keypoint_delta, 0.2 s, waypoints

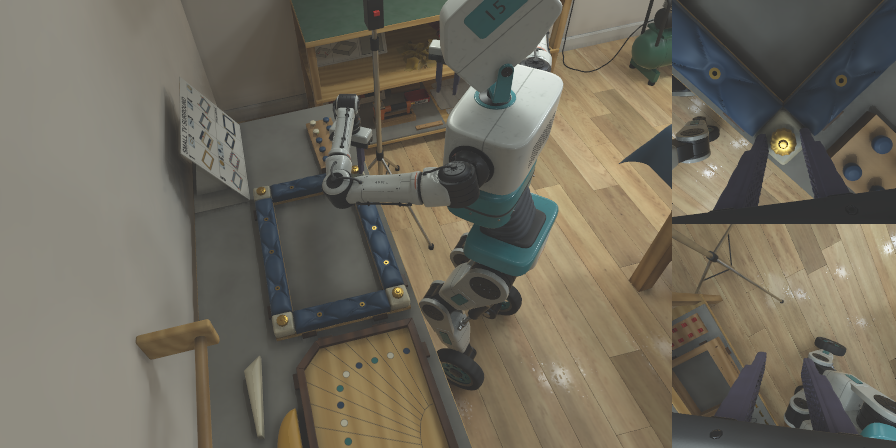R 274 1065 1460, -1 100 0, 92 1 -39, 44. L -58 1180 1229, 0 100 0, -90 1 43, 40. Base. Camera 1242, -8 76 64, 99 10 0

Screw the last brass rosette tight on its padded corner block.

R501500500 L500500500536499483464500517 B500500500
